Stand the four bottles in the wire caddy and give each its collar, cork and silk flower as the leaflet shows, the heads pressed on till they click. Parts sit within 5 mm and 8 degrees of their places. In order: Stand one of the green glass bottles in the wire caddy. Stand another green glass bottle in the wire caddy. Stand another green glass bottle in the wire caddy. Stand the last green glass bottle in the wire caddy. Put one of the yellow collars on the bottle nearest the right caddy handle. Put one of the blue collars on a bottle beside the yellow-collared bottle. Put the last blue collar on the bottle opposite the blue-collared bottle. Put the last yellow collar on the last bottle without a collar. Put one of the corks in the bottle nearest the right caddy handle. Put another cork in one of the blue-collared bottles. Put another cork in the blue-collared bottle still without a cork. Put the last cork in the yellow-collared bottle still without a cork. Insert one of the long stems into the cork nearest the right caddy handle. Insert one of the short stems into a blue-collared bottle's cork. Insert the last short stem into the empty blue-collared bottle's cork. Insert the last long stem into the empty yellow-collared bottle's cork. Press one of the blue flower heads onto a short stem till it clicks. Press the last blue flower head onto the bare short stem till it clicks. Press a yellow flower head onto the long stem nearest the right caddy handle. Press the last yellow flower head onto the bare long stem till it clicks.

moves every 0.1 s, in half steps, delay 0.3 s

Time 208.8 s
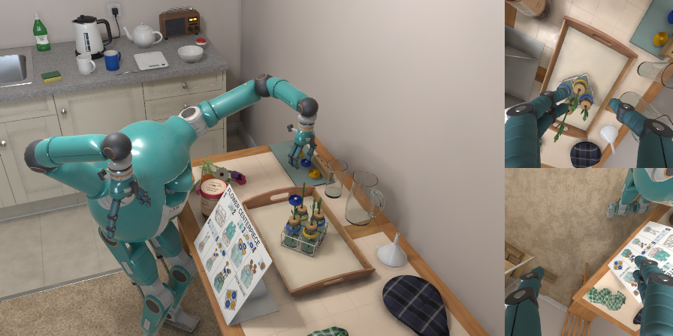C537 R419738514500600500547500588127t500425646i512574647m488574647e356708543 L554782649500600499573501568060t500539645i512462647m488462647e518736712

L520500606502484501500
L520500606501484498500
L520502606501484498500
L520504606502484501500
L520512604502484501500
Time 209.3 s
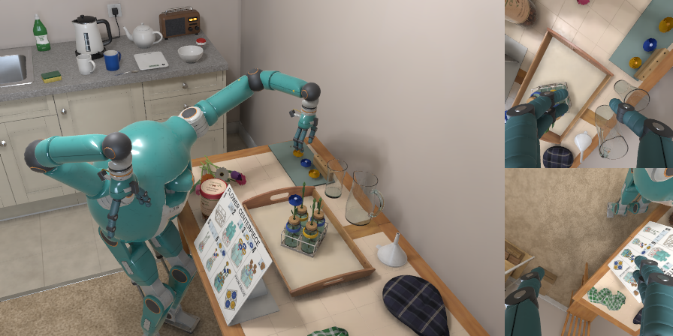C537 R419738514500600500547500588127t500425646i512574647m488574647e356708543 L560782678500600499562501579060t500539645i512462647m488462647e510739730

L521522602502482501500
L518538597500484500500
L517552588501486498500
L516568579501488498500
L513578570503490499500
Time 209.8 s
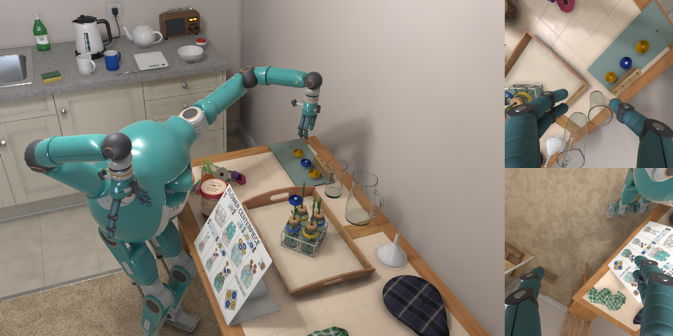C537 R419738514500600500547500588127t500425646i512574647m488574647e356708543 L566786706500600499549501587060t500539645i512462647m488462647e502742741

L511586561502490501500
L511592554500490500500
L510592552501490498500
L510592552501490498500
L510592552501490498500e513510492
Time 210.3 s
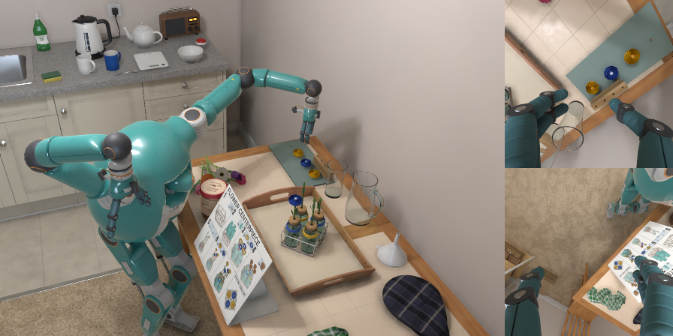C537 R419738514500600500547500588127t500425646i512574647m488574647e356708543 L570806726500600500539500592060t500539645i512462647m488462647e497745746

L511588550501490498500
L509574543501492498500
L504566537500492500500
L506546525
L504530518
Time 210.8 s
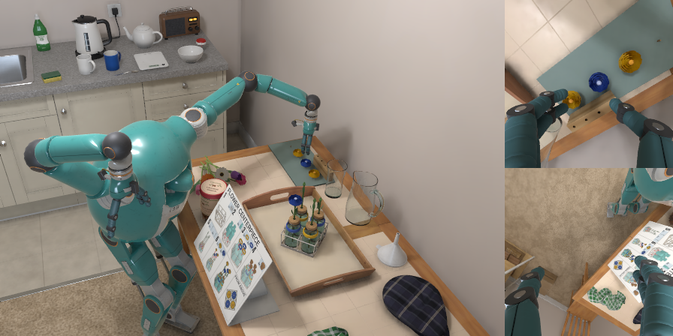C537 R419738514500600500547500588127t500425646i512574647m488574647e356708543 L573831740501600500530500595060t500539645i512462647m488462647e500749745

L501514509501498498500
hold
hold
hold
L501520498499500502500
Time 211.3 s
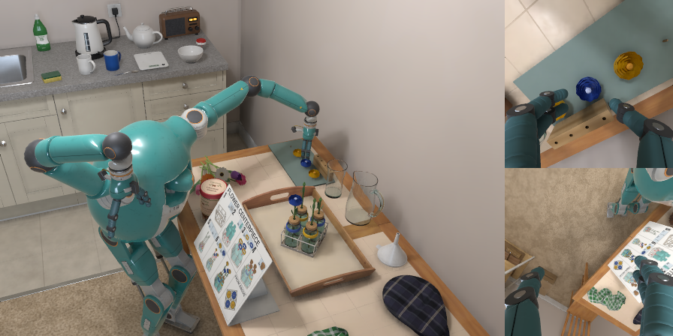C537 R419738514500600500547500588127t500425646i512574647m488574647e356708543 L574840745501600500527500596060t500539645i512462647m488462647e504753743

L501540496499502502500
L501552496
L501552498
L498542499
L498528499
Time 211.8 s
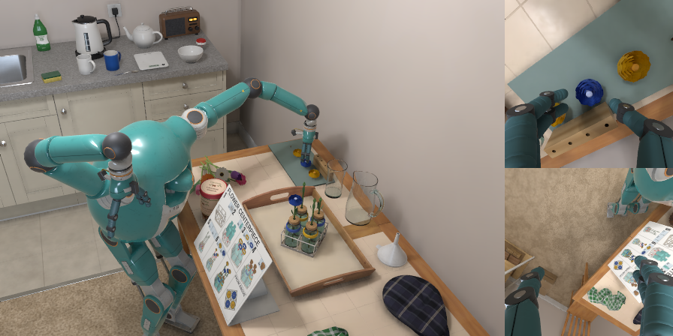C537 R419738514500600500547500588127t500425646i512574647m488574647e356708543 L574846744500600500528500596060t500539645i512462647m488462647e505755742

L500514500
hold
hold
hold
Lt500495500i500505500m500505500
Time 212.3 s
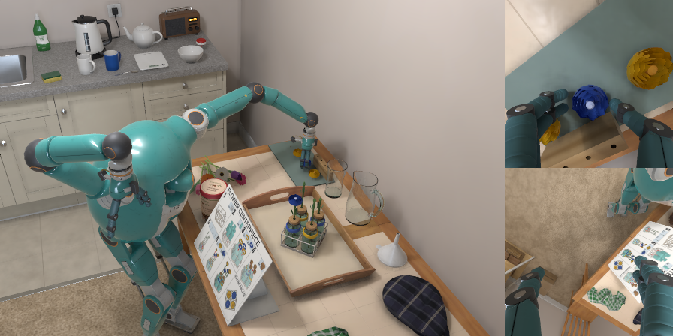C537 R419738514500600500547500588127t500425646i512574647m488574647e356708543 L573854744500600500528500596060t500539645i512462647m488462647e508759740

hold
Lt500495500i500505500m500505500
Lt500495500i500505500m500505500
Lt500495500i500505500m500505500
Lt500501500i500505500m500505500
Lt500501500i500501500m500505500
Lt500490498i500507499m500506499
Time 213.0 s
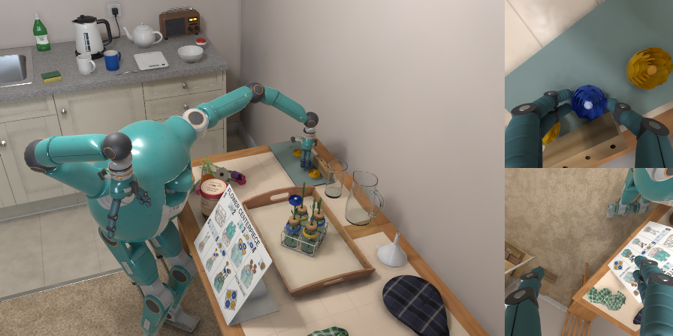C537 R419738514500600500547500588127t500425646i512574647m488574647e356708543 L573854744500600500528500596048t500533645i512468647m488468647e508759740

Lt500479495i500513497m500511497
Lt500472491i500519494m500517495
L500486500i500520494
L500464500t500474491i500521494m500519494
L501442490
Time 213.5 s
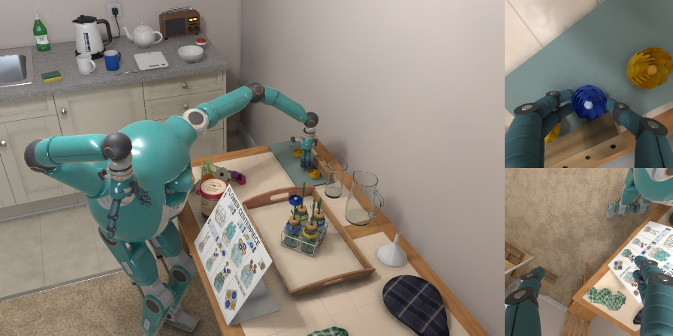C537 R419738514500600500547500588127t500425646i512574647m488574647e356708543 L573854744500600500528500596044t500531645i512470647m488471647e508759740

L501424473
L501414460
L501410452
L501408446
L502408444
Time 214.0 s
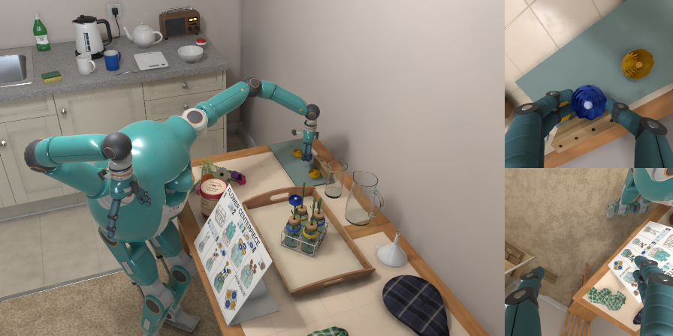C537 R419738514500600500547500588127t500425646i512574647m488574647e356708543 L574840741501600500528500596043t500531645i512470647m488471646e504754742

L502408444
L502410442499500502500
L504416436
L503422427
L502434417e520482471
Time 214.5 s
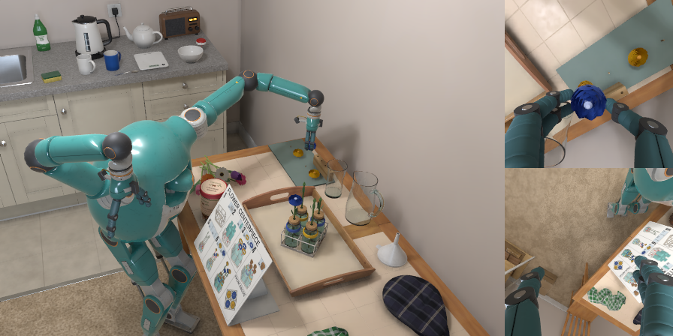C537 R419738514500600500547500588127t500425646i512574647m488574647e356708543 L574815726501600500528500596043t500531645i512470647m488471646e501747744

L503446408e527480463
L503462402e531484458
L505476396
L504490394497500501500
L504496392
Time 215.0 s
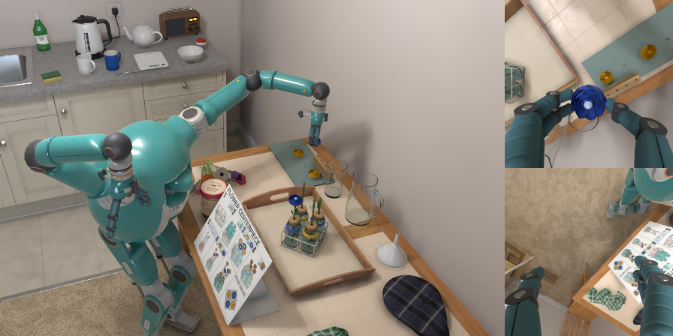C537 R419738514500600500547500588127t500425646i512574647m488574647e356708543 L575796704501600500528500596043t500531645i512470647m488471646e506743737

L504500392
L504500394
L504500394
L504500392
L504500392e526496420
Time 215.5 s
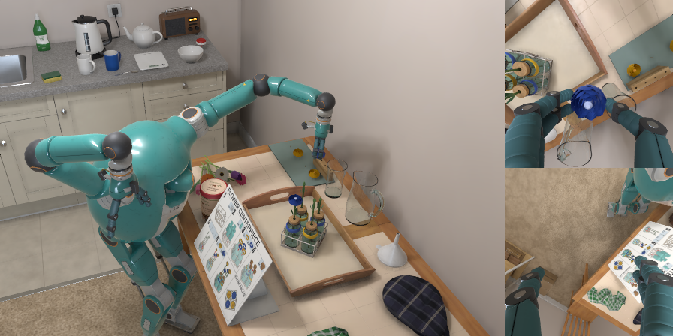C537 R419738514500600500547500588127t500425646i512574647m488574647e356708543 L576794675500600499528501596043t500531645i512470647m488471646e515741723

L504500392e519492416
L504500392498498499500e517496411
L504502394e513506410
L502500404
L502498417
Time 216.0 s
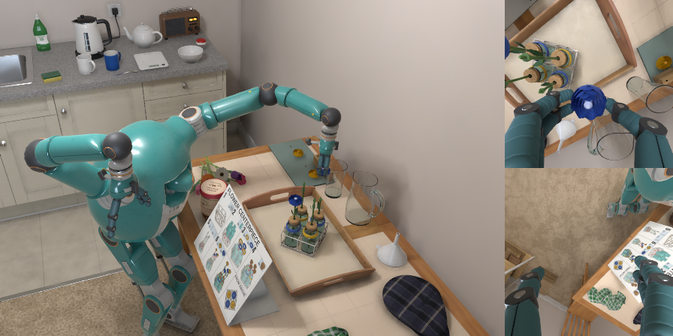C537 R419738514500600500547500588127t500425646i512574647m488574647e356708543 L576794646500600498527502596043t500531645i512470647m488471646e523740702

L502500437
L502500456
L500500475
L501500490
hold
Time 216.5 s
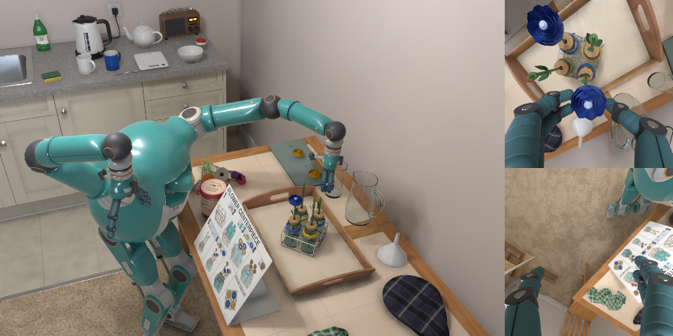C537 R419738514500600500547500588127t500425646i512574647m488574647e357708544 L577794623499600498527502596043t500531645i512470647m488471646e525742679

hold
hold
L487508506
L475516511
L475522511
L480522508
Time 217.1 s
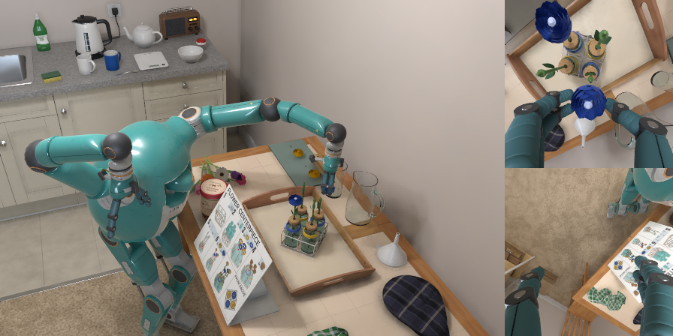C537 R419738514500600500547500588127t500425646i512574647m488574647e357708543 L577794621500600498527502596043t500531645i512470647m488471646e524742675

L491520503
L496516501
L500516500
L500514500
L499512497
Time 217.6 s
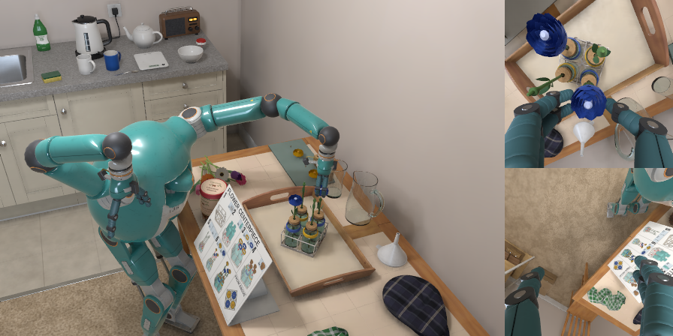C537 R419738514500600500547500588127t500425646i512574647m488574647e357708543 L572799623500600498527502596043t500531645i512470647m488471646e525743683

L497512497
L499518497
L500522500
L502524501
L502524501
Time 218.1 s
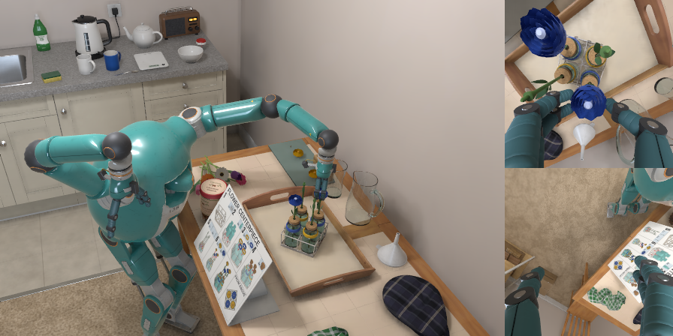C537 R419738514500600500547500588127t500425646i512574647m488574647e356708543 L571802623500600497527502596043t500530645i512470647m488471646e525744684

L501520503
L501518503
L501514503
L501508503
L501504503
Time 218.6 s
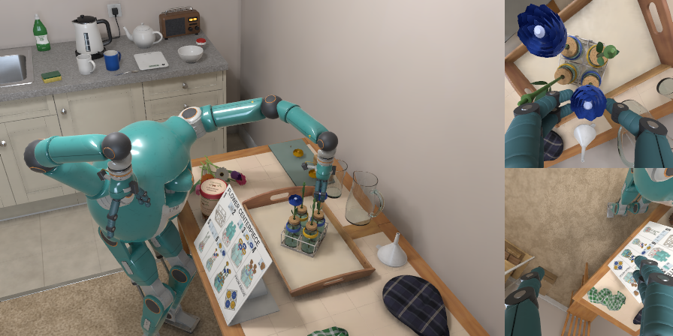C537 R419738514500600500547500588127t500425646i512574647m488574647e357708543 L571804622500600497527503596043t500530645i512470647m488471646e526745684

L501502503
hold
hold
Lt500481495i500516496m500515497
L500500500t500493499i500506499m500505499
